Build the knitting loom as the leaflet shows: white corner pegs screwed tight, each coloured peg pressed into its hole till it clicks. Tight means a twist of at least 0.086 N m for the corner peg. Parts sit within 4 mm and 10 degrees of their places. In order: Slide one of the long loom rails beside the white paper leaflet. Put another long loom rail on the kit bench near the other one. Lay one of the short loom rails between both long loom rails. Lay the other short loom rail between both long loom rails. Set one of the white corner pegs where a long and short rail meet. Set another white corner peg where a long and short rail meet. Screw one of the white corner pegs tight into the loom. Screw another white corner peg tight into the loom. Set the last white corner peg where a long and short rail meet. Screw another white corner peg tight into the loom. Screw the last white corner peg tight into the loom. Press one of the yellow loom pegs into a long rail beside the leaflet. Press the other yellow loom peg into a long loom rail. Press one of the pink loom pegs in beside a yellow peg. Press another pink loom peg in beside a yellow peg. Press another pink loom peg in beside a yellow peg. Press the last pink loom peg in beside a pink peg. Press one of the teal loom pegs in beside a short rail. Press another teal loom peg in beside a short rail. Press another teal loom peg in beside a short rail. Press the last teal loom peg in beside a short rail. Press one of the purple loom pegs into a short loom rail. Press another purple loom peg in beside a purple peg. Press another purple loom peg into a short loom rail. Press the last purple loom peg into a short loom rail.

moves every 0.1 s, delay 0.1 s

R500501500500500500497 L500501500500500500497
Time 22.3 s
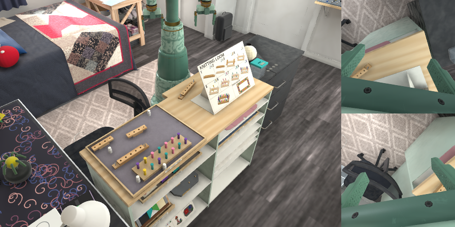C542 R463692672500600500599500513110e446647742 L549692682500600500599500513110e551647754

R496497498500498500500 L498497500500502500500
R490491495500495500495 L494491499500505500495e496499497
R483483492500492500500 L489483498500509500500e494498494
R477475489500488500500 L484475497500513500500e492497491
R480479490500490500500 L486479497500511500500e503497490
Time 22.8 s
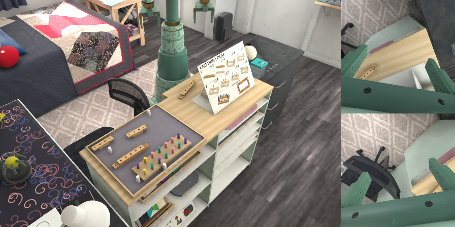C542 R458686669500600500597500522102e445647740 L546686681500600500600500503102e550647752

R490492496 L494492498e522498491
R499500500 L500500499e534498492
Le539496491
L501502501e541492489
Le542488487
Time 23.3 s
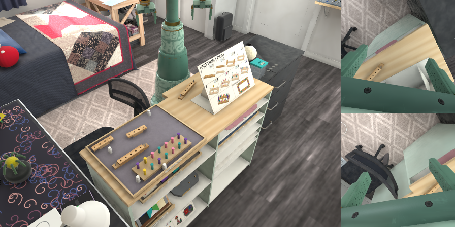C542 R454682667500600500596500529102e445646737 L543681680501600500600499495102e563645748

Le541484485
Le539481483
L500502501e536478481
R498499499500498500493 L499500501501501501493e531476480
R486485493500492500500 L492486499501508501500e517480479
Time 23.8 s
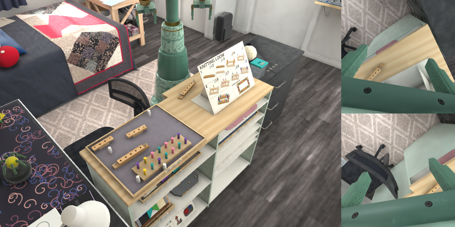C542 R454681667500600500596500530097e445646737 L543681681501600500600499495095e587634737

R475474488500488500500 L485474497500513501500
R481481491500491500500e496496485 L488481497500510500500
R493494496e477499491 L495495499
Re467500493 L499501501
Re463498493
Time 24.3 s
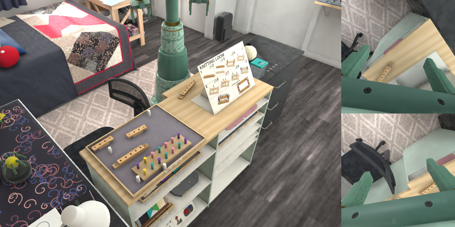C542 R446673663500600500591500541095e440645732 L538673680501600500598499481095e587630732

Re459494491
R500502499e456489488
R500502499500500499500e455485486
Re457481485
Re459478483
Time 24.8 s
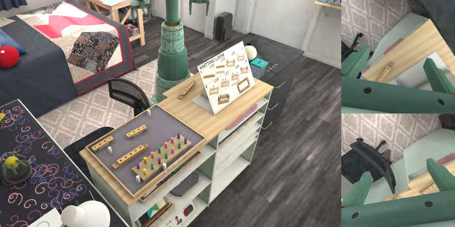C542 R447674663499600499591501541095e413639725 L538673680501600500598500481095e587630732

R501501500e463475482
Re467473481
R498498499500499499494e470471482 L499499499500501500494
R485485493500493499500e473472486 L491486498500507500500
R473471487500486499490 L482471497500514500493
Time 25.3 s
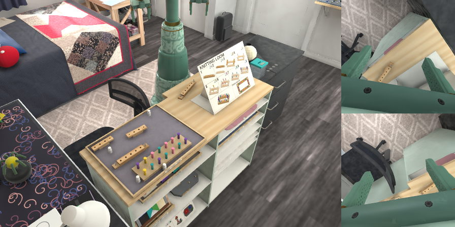C542 R444671662499600499589501545089e396625717 L537671679500600500597500477089e587629730

R467465484500483499500 L478465496500518500500
R466465483500483500494 L479465496501518500494
R466465483501483500500 L479465496501518500500
R467464484501483500493 L479465495500518500493e496466468
R467464484500484500500 L479464496500518500500e495463469
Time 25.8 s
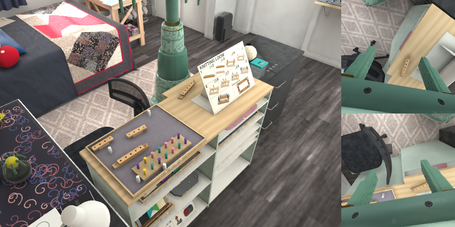C542 R427652654500600500572500569070e387614713 L526652677501600500586500448070e584620718

R467464484500484500494 L479464496501518500494e493460471
R466464484500484500500 L479465496501517501500e490462474
R466465484500483501494 L479465496500517501494
R467465484499483501500e492471492 L479465496500518500500e486461479
R468465484499484500495e491466492 L479465496500518500495
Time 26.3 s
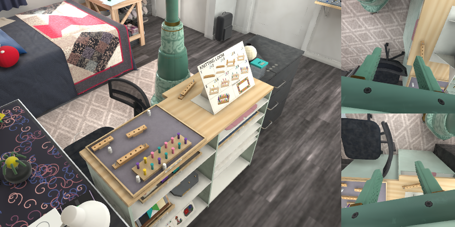C542 R407630644500600500543500590058e381598709 L513630675500600500560500420058e577597701

R470468486500485500500e493466492 L481468497500516500500
R474473489500487500500e497474493 L484473497500513500500e487467489
R481479491499491501500e499481495 L488479497500510500500e491471492
R488487494499494501500e499485496 L492487499500507501500
R494494497 L497494500
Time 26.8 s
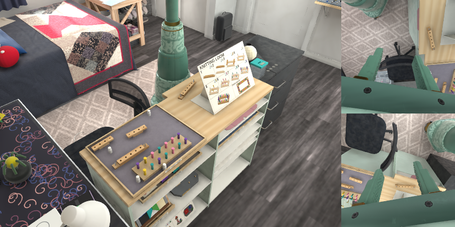C542 R394617639500600500524500597053e379587706 L505617673501600500541500409053e571584696

R499498500500499500497 L500499500500501500497
hold
hold
R500502500
hold
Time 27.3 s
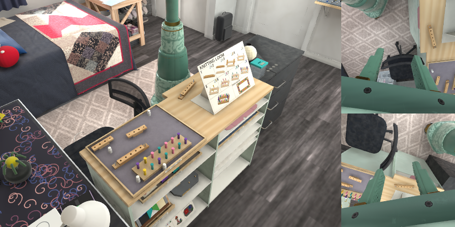C542 R393615638500600500522500598050e379585705 L505616673500600500539500408050e570583696

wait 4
R500502501
hold
hold
hold
R500502501 L500502501
R500504501e498498501 L500504501e503494499
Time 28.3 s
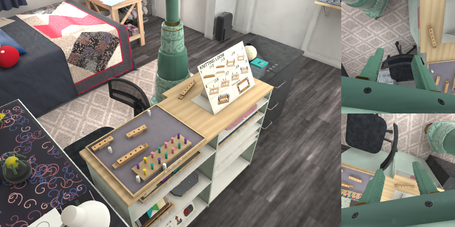C542 R393616638500600500522500598050e379586705 L505616673500600500539500408050e570583696

R500507501 L500508501e505492499
R500510500e498503501 L501511501e505493499
R500513500e498506501 L501513500e504497499
R500517501e498510501 L500516500e503501499
R500519501e498513501 L500519501e502505499
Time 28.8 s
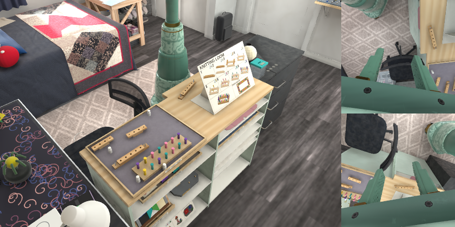C542 R393620638500600500522500598050e378588706 L505620673500600500539500408050e571582696

R500521500e499516500 L500522501e502508500
R500525500e499518500 L500525500e502510500
R500528500e499519501 L501527500e502513500
R500523501e499517501 L501522500e502512500
R501517501e499514500 L500517501e501509500
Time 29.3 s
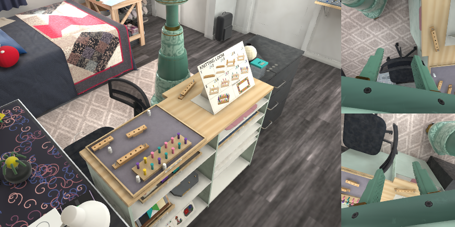C542 R393633638500600500522500598050e377598706 L505633673500600500539500408050e573589696

R500519501e499515500 L500519501e501510500
R500520501e499516500 L500520501e501512500
R500521500e499517500 L500521500e500513500
R500523500e499518500 L500523501e501514500
R500523500e499519500 L500523501e501514500
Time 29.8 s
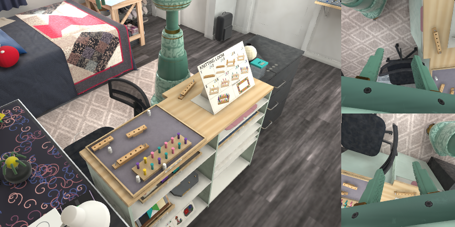C542 R393645638500600500522500598050e377610707 L505645673500600500539500408050e573598695

R501522501e499519500 L500522500e500514499
R501523501e499520500 L501522500e500515499
R500523500e499520499 L500523501e501516499
R500524500e499520499 L500524501e500516499
R500524500e499520500 L500524500e500516499
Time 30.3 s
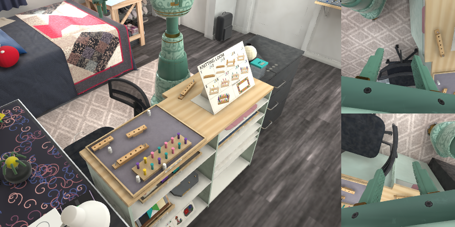C542 R394656638500600500522500598050e376619707 L505656673500600500539500408050e573606695

R500522500e499519500 L500522500e501515499
R500522501e499519500 L500522500e501515499
R500520501e499517500 L501521501e501514499
R500520501e499516499 L501520501e501513499
R500520500e499517499 L500520501e500513499
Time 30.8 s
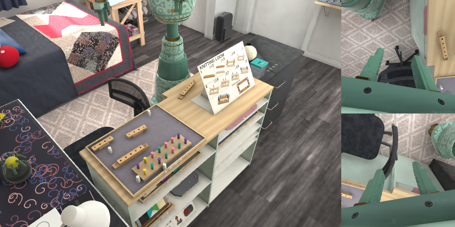C542 R394668638500600500522500598050e376631707 L505668673500600500539500408050e574616694

R500522500e499519499 L500522500e500515498
R500522500e499519499 L500521500501500500500e500515498
R500522500e499518499 L500522500e501515498
R500521501e499517499 L500521501e501515498
R500518501e499515499 L500518501e501513498
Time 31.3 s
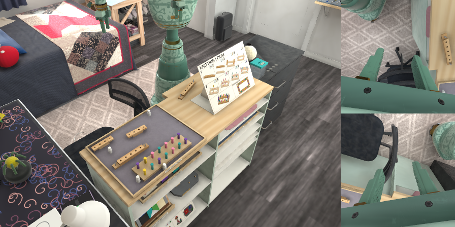C542 R393679638500600500522500598050e375642706 L505679673500600501539501408050e574626693

R500518501e499514499 L500517500e501511498
R500517501e499514499 L501517500e501511498
R500516500e499513499 L501516500e501510498
R500517500e499513499 L500517501e501510498
R500516501e499513499 L500516501e501510498
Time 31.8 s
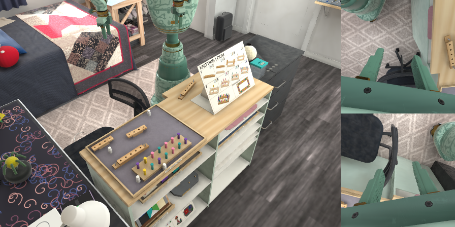C542 R393688638500600500522500598050e374650706 L505688673500600501539501408050e574633692

R500514501e499512499 L500515500e501510498
R500514500e499512498 L500514500e501509498
R501518500e498515498 L500518501e501511498
R501522500e498518499 L500522501e501514497
R500522500e498518499 L500521500e501514497
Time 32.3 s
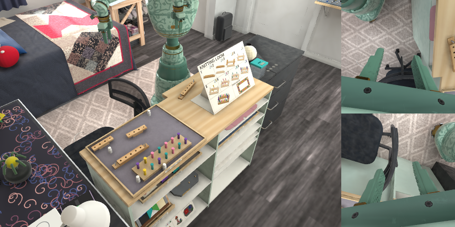C542 R394698638500600500522500598050e373661706 L505698673500600501539501408050e574643691

R500521501e498518499 L501521500e501514497
R500519501e498517499 L501520501e501513497
R500519501e498517499 L500519501e501513497
R500520501e498516499 L500519500e501512497
R500518501e498515499 L500518500e501510497
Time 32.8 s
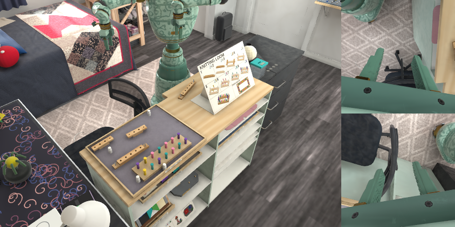C542 R394707638501600500522500598050e372669706 L505708673500600501539501408050e575650689

R500515500e498514498 L500516501e501508497
R500513501e498515498 L500513501e501508497
R500510501e498511499 L500510501e500504498
R500507501e499505500 L500506501e500499499
L500504501e501496501
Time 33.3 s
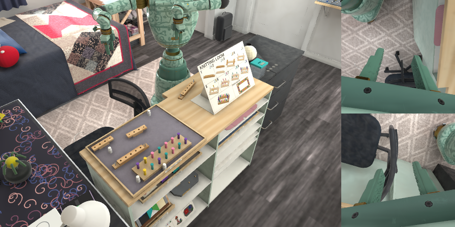C542 R393715638500600500522500598050e371678705 L505715673500600501539501408050e575655687

R500502501 L500502501e500496501
hold
hold
L500502500499500500500
hold
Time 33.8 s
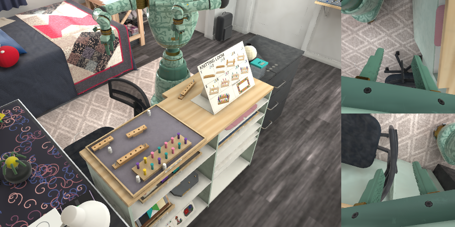C542 R393716638501600500522500598050e371678705 L505716673500600501539501408050e575655687

R500504500e500502499 L501504501500500500500e500498500
R500511500e499508499 L501511500e500501499
R500520500e498515499 L500519499e499506497
R500526499e498519498 L500525499e499511496
R500529500e498522498 L500529500501500500500e500515495
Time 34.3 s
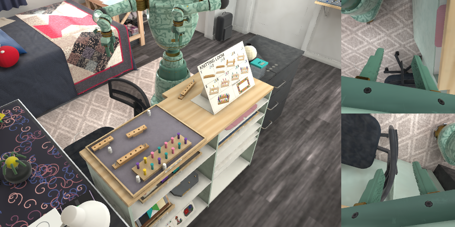C542 R394720638501600500522500598050e370682705 L505720673500600500539500408050e575657687

R500525501e498520499 L500525501e500515495
R500520501e498516498 L500519501e500512496
R500519501e498516498 L500519501e501511496
R500520501e498518498 L501520501e501512496
R500519500e498517498 L501519500e501511496
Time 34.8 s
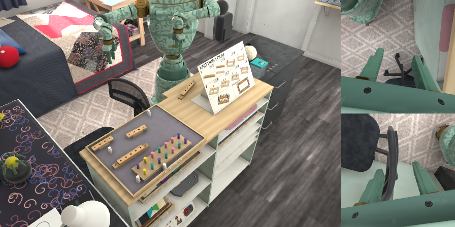C542 R393733638500600500522500598050e369693705 L505733673500600501539501408050e575666683

R500519501e498517498 L500519501e500511495
R500518501e498518498 L499518501e500510496
R500513501e498516498 L500513501499500500500e500506497
R500505501e499507498 Le500499499
Re500502499
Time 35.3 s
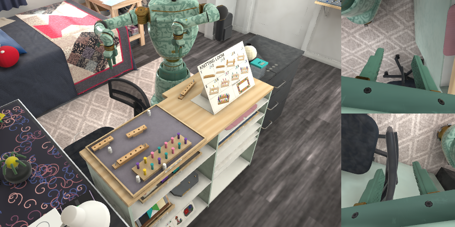C542 R393743638500600500522500598050e368704704 L505742673500600500539500408050e575672681

R500500502 L500500502
hold
hold
hold
B501499501
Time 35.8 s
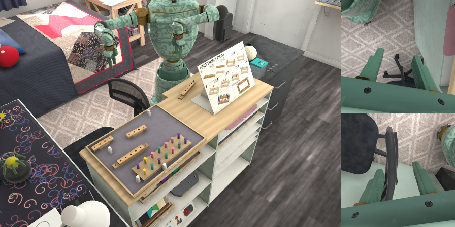C542 R393742638501600500522500598050e368704704 L505742673500600500539500408050e574672681

B503497503
B505495506
B507492508
B508490510
B510488512
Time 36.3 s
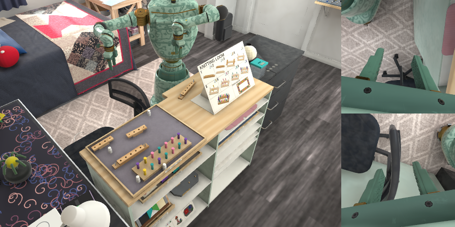C542 R394742634500600500521500598050e367704700 L504742671500600500541500409050e574672680

B512486514
B514485517
B516483519
B518481520
L500501500 B519479522
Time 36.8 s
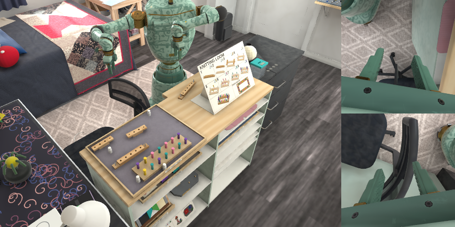C542 R395742619500600500514500599050e364704680 L503742663500600500547500412050e572672676

B520478523
B522477525
B523475526
B523474527
B524473529
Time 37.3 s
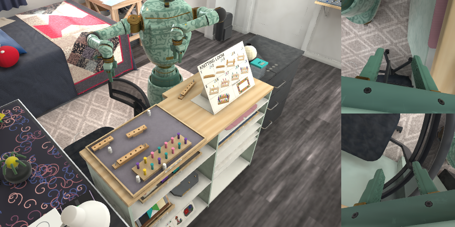C542 R399742599500600500506500600050e362704659 L503742651500600500554500416050e570672671

B525473529
B526472530
B527472530
B527472530
B526471531
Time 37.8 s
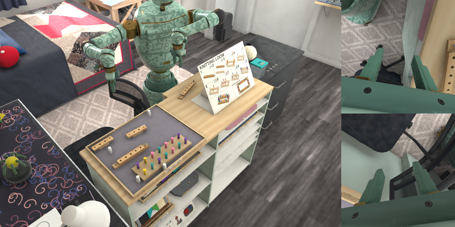C542 R406742572500600500494500600050e362704629 L503742637500600500563500423050e568672664

B526471531
B526472530
B526472529
B526472529
B525473529
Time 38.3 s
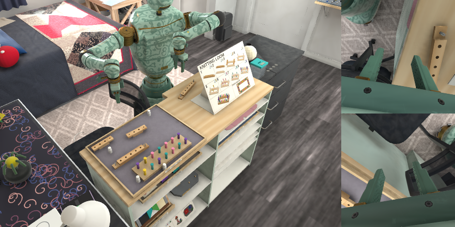C542 R416742546500600500483500598050e366704597 L505742622500600500572500431050e566672656

B523474528
B522475526
R500500501499500500500 B522477525
B521478524
B519479522
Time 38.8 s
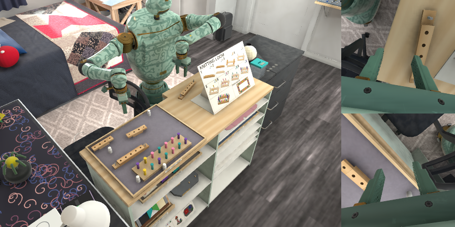C542 R429742522500600500471500596050e375704565 L509742607500600500579500439050e566672648

R499501501 B517481520
B516483518
B515484517
B513486515
B510488512
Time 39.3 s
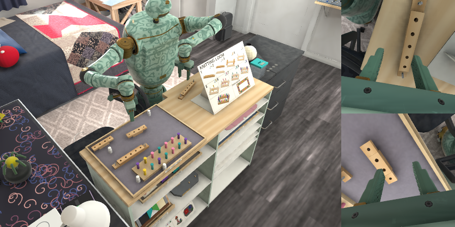C542 R438742509500600500465500594050e380704550 L512742599500600500583500445050e566672644

B508490510
B507492508
B505494506
B503497504
hold
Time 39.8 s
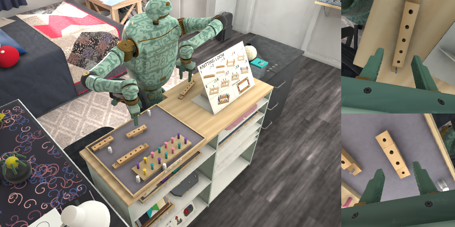C542 R443742502500600500462500592050e384704541 L514742595500600500585500448050e566672641

hold
hold
hold
R500502490500498500500 L505509502500499500500
R500502479500495500500 L510516505
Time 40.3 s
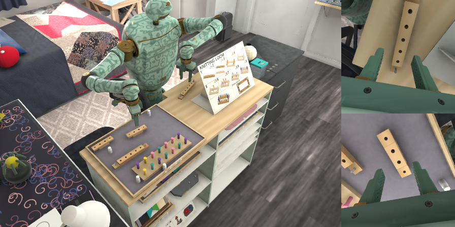C542 R444742501500600500461500592050e384704540 L514742594500600500585500448050e566672641

R501503467500491500500 L509519504500499500500
R501503456499489500500 L504518502
R500504449499488500500 L501511500
R500505447499487500500 L500504500
R501508452499487500500
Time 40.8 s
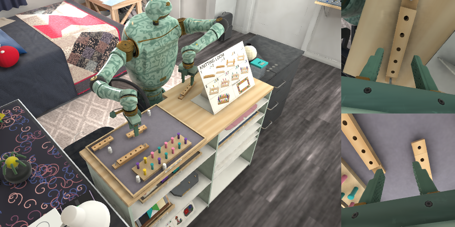C542 R444743481501600501447500585050e398707535 L517750596500600501586500449050e569677642

R501512460499489501500
R500516474498493501500
R500516488
R499510495
hold
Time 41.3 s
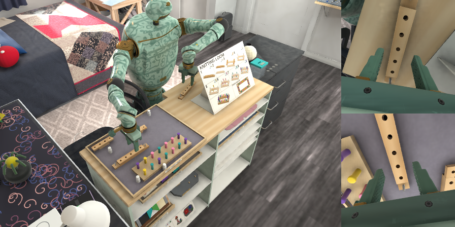C542 R444749464500600501434499575050e419706531 L517750596500600500586500449050e569677642

hold
hold
R500501500500499500500
hold
R501504501 L500505501
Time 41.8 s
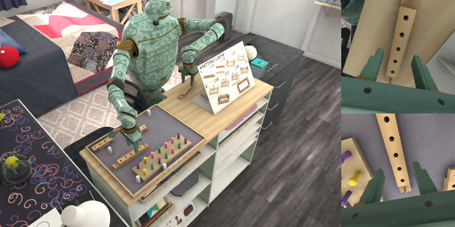C542 R444750463500600500433500575050e419707531 L517750596500600500586500449050e569677642

R502510501 L500511501
R502516501 L499518500
R501520501 L499524500
R500520500 L500523501
R500516500 L500518501
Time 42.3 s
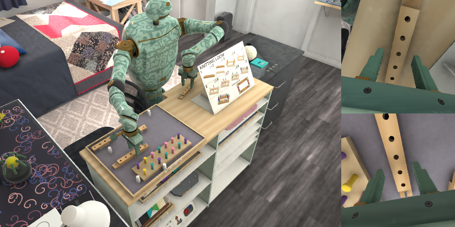C542 R444756463500600500433500574050e419710531 L517757596500600501586500449050e569682640

R500510500 L499512501
hold
hold
R500500501500500500466 L500501501499500500468
hold
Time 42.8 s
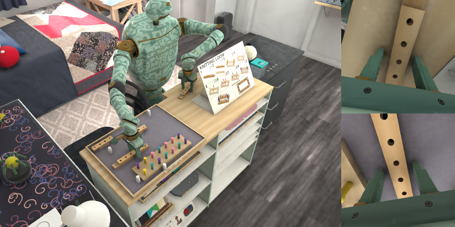C542 R445761463500600500433500574050e420712531 L517762596500600500586500449050e569685640

hold
R499501500
hold
hold
hold
R500491500 L503501499500502500500
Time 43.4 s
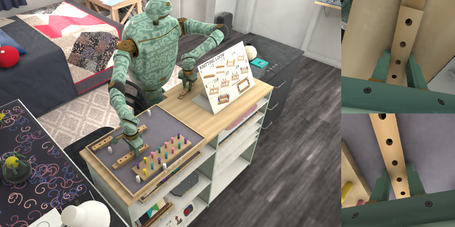C542 R444761463500600500433500574028e420712531 L517762596500600500586500449028e570685640

R500481501 L506501498500505500500
R502470505 L508501498500507500500
R505464511 L508501498500508500500
R511471525500500500500 L508501498500508500500
R517483539e468502504 L508501498500508500500
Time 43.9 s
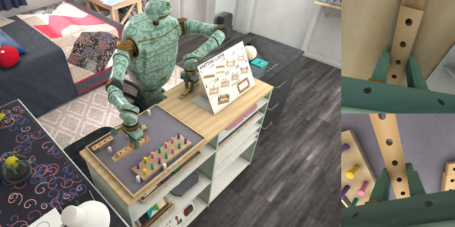C542 R446747467500600499433501574028e417708531 L521762594500600500580500440028e571687641

R520493546 L508501498500508500500
R521499549 L508501498500508500500
R522502550502499500500 L507501498500507500500
R522502550 L505501499500505499519
R521501550 L503501499
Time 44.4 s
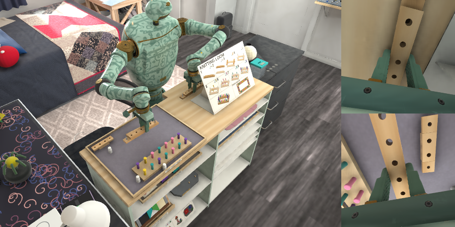C542 R458744492500600499433501574028e402710534 L525762593500600500570500429028e573689643

R521501549 L501499500500501500500
R522501549 L500492501
R522501549 L500482501
R522501550501499500500 L500471501
R522501550 L502464503
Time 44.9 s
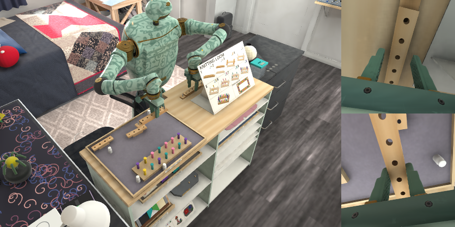C542 R471744521500600499432500574028e402708533 L526754593500600500569500428047e573684645

R522501549 L511469515
R522501549 L521478528500500500497
R523501550 L527488536
R522501550 L530496540501500500497
R522501549501499499500e534498497 L531499541
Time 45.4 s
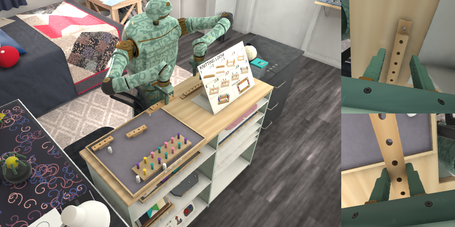C542 R482744545500600499432500573028e411707531 L535743606500600499569500428042e579677658

R522501549e538498499 L531500541
R521501549e542494501 L531500542
R521500549e545492504 L531500542501500500497
R522500549e547492507 L532500542
R522501549501499500500e549491511 L532500542
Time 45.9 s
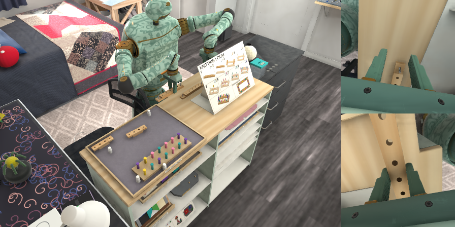C542 R496744574500600499432501573028e438704532 L555742630500600499569500428039e588681694

R521501549e549491514 L531500542
R521500548e548491518 L530500541
R521500548e547491522 L527500537
R521501548e546492526 L523500532501501499497
R521506547e543497529 L518501524
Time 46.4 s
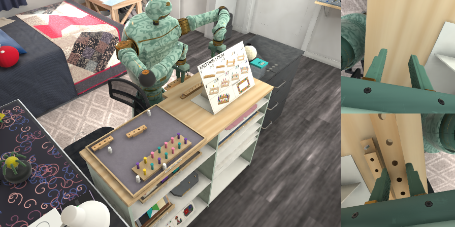C542 R507744600499600499431500573028e465701543 L570741651500600500569500427036e582689722

R519512543e537503529 L513501516
R512523528e522516520 L507502508
R506533513
R502530503
R500521500 L499501500500500500500
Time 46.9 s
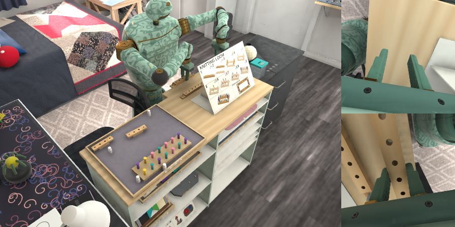C542 R513755613500600500431500572028e476708552 L574741655500600500568500427036e580691727

R500511500
R500504500500499500500
hold
R499501500
R499502500
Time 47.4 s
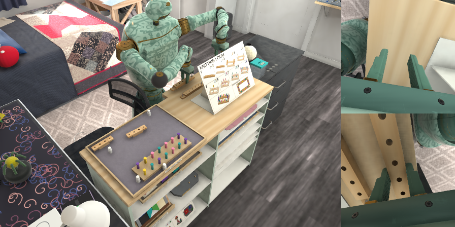C542 R514759613500600500430500572028e475713552 L574741655500600500568500427036e580691727

R498507500
R496511499500499500500
R497510499
R499507500
hold
